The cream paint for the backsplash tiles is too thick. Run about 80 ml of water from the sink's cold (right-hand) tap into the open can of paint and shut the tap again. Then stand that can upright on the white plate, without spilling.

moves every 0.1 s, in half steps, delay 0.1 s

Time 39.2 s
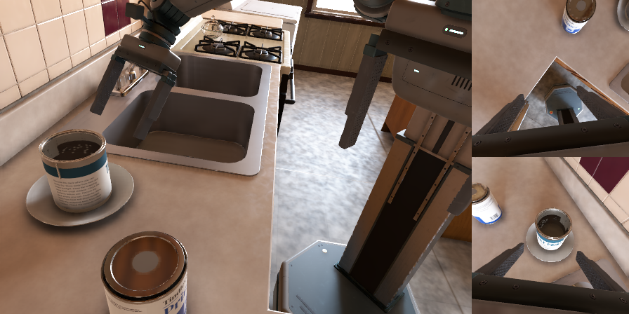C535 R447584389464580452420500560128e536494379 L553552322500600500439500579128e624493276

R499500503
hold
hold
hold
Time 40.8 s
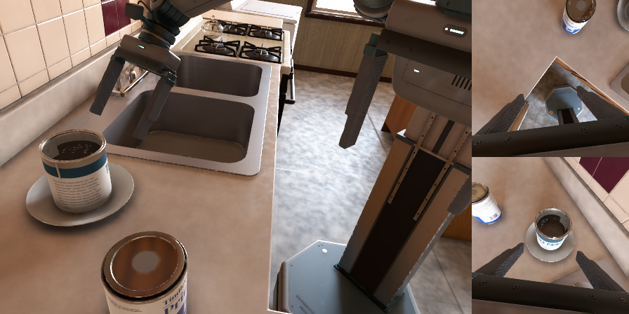C535 R447584389464580452420500560128e536495379 L553552322500600500439500579128e624493276

hold
hold
hold
hold
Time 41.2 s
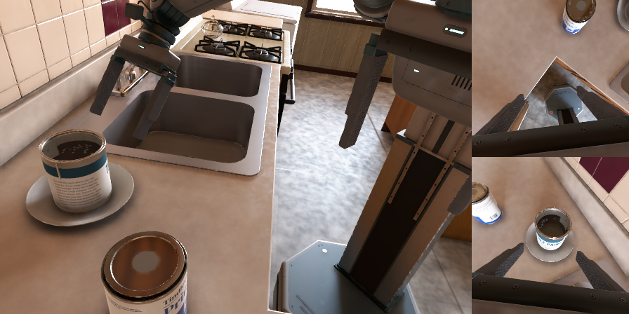C535 R447584389464580452420500560128e536495379 L553552322500600500439500579128e624493276

done
